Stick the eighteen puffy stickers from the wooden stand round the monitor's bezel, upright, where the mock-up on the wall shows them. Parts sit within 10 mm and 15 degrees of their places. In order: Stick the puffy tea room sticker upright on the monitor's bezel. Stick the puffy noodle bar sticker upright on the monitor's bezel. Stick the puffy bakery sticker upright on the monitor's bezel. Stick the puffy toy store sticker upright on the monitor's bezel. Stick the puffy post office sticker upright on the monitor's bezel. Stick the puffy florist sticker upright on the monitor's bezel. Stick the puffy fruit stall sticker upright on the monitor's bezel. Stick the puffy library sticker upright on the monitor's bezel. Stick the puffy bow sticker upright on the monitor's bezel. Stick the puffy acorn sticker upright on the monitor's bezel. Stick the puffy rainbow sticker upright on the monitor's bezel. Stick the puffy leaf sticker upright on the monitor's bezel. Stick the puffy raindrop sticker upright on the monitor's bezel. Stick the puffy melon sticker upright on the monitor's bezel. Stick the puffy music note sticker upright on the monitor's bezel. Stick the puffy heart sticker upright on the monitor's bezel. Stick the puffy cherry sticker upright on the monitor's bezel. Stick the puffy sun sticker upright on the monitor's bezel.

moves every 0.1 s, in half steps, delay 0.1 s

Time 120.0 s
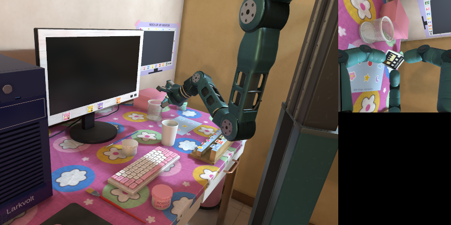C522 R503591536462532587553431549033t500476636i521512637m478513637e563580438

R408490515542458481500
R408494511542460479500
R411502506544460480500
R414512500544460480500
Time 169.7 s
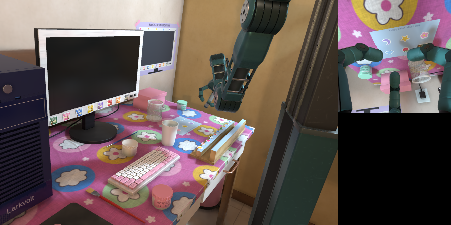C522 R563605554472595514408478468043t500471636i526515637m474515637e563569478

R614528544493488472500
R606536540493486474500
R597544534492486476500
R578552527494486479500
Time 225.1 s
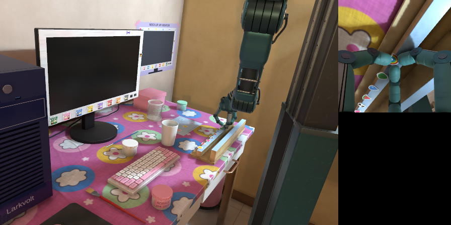C522 R584628548500600500586500449012t500485638i513507638m488507638e578569476

R500502498t500502498i497498497m503498497
hold
Ri496498497
hold
R500500500
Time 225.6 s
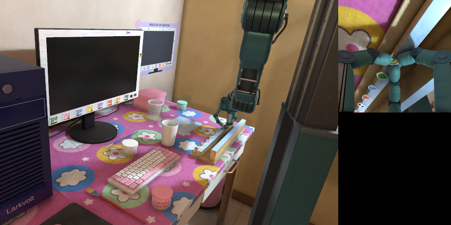C522 R584628548500600500586500449012t500485637i513507637m488507636e578569476

hold
hold
R502500498
R505500497
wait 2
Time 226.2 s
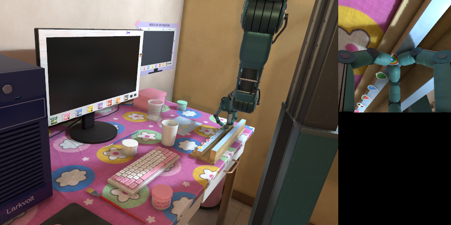C522 R585628547500600500586500449012t500485637i513507637m488507636e578569476

R500500500
hold
Rt500502499i498498498m502499499
Rt500501500i499499500m501500500
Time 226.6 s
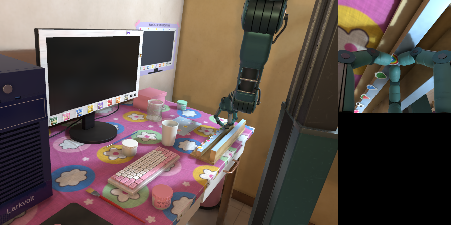C522 R585628547500600500586500449012t500485637i513507637m488507636e578569476

Rt500499500i501500500m499500500
Rt500498500i501501500m499501500
Ri502501500m498501500
Rm498501500
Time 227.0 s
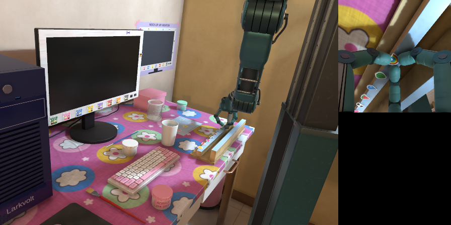C522 R585628547500600500586500449014t500484637i513508637m487507637e578569476

hold
hold
R500498500
R500496500
R500498500i500500499
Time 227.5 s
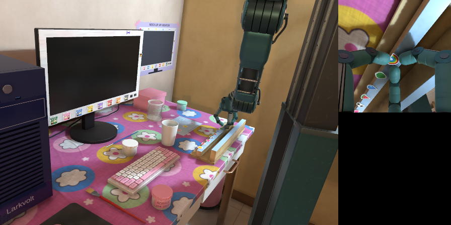C522 R585628547500600500586500449017t500483637i515508637m486508637e578569476

R500502500t500500499
hold
R500502500
hold
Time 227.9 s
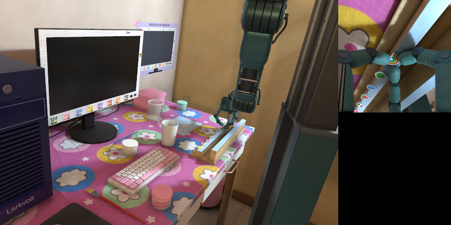C522 R585628547500600500586500449017t500483636i514508636m486508637e578569476

hold
R500496500
R500494500
R500498500
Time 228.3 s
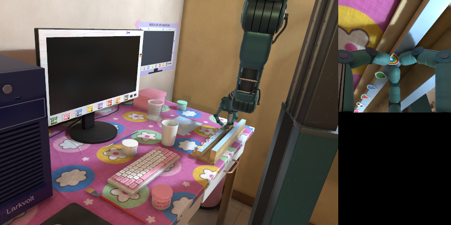C522 R585628547500600500586500449017t500483636i514508636m486508637e578569476

R500504500
hold
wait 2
Rt500505500i496498500m504497500
hold
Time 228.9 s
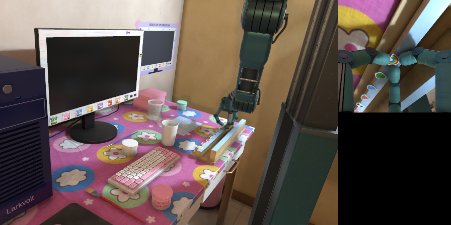C522 R585628547500600500586500449017t500483636i514508636m486508637e578569476

Ri496498500m505497500
Rt500500499i498499499m502499498
Rt500501498i497498497m503498496
hold
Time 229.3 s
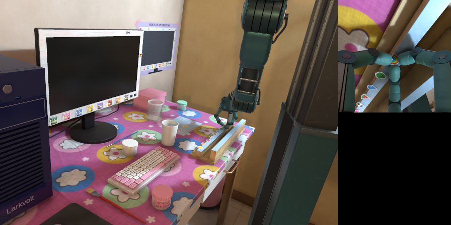C522 R585628547500600500586500449012t500486637i513507637m488507638e578569476

Rm503498498
hold
hold
R500496500
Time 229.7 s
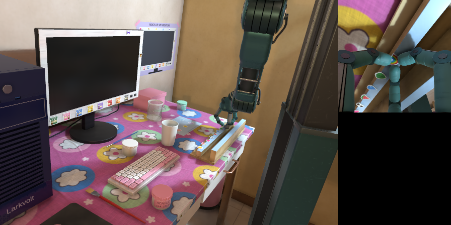C522 R585628547500600500586500449013t500485636i513507637m488507637e578569476

R498488500502500498500
R493468497507494493500
R483450493512484488500
R462434487520474481500
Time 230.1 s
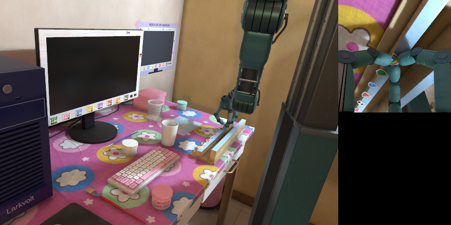C522 R584623547503600504588499452013t500485636i513507637m488507637e576571473

R439426480522466478500
R417430474523460476500
R404440472525460476500
R398444469524460478500
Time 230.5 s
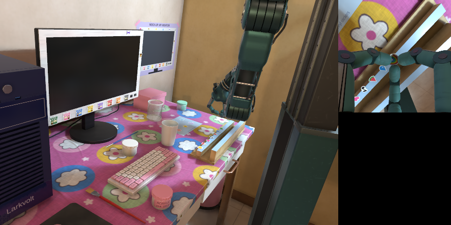C522 R570608543516596524596490476013t500485636i513507637m488507637e567575463

R398446467524460480500
R399446463524458482500
R399446463524458482500
R399448461525460484500
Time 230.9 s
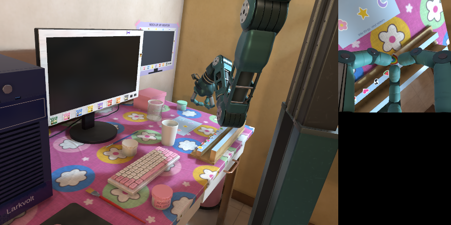C522 R548596536519586547597477503013t500485636i513507637m488507637e561578454

R401448461525460484500
R402446457525460484500
R403446455527460487500
R405448454527460487500
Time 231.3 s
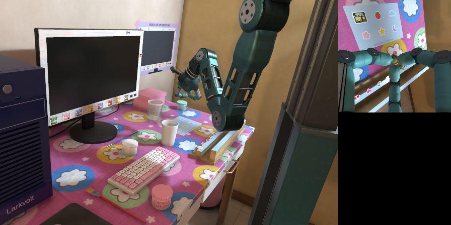C522 R526584528512573568589462525013t500485636i513507637m488507637e557578449

R405448454527460487500
R405446452527460487500
R406448448527460487500
R406448448527460489500
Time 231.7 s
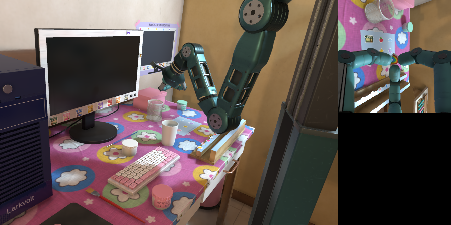C522 R505572518496556582574446540013t500485636i513507637m488507637e552578447

R406446446528460489500
R409448444528460489500
R409448442528462489500
R411450443528464489500
